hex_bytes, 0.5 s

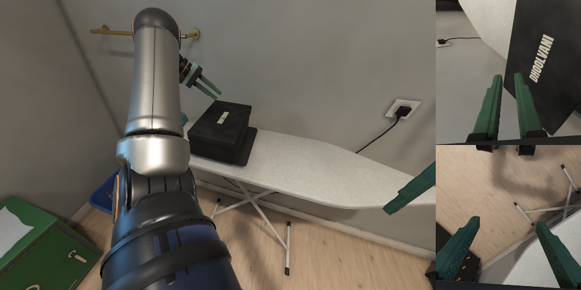R 263 209 76, 0 100 0, -42 0 91, 80. L -6 271 641, 78 63 0, -63 78 -1, 17. Camera 1402, 0 64 76, 100 0 0

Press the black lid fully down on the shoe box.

8008008008008008000008037EE7DE81580480402F
